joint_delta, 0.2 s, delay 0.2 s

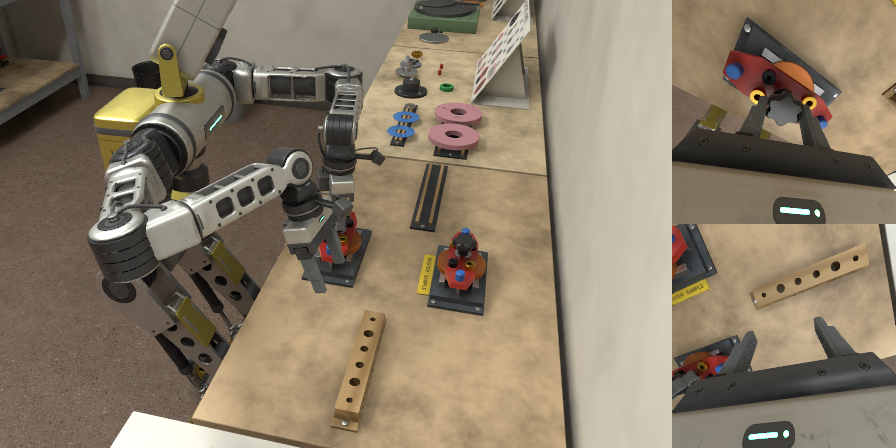R joints 109 71 -97 124 -97 87 64, 415 -291 953, 33 -7 -94, -19 -98 0, 80. L joints 91 8 -86 94 -89 94 103, 388 -41 901, 0 0 -100, 30 -95 0, 44. Torso joints 328. Base. Camera 581 -1147 1639, -15 82 -56, 98 18 1

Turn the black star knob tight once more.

R500500500499500500500500 L497501503499497500078489 B500500500
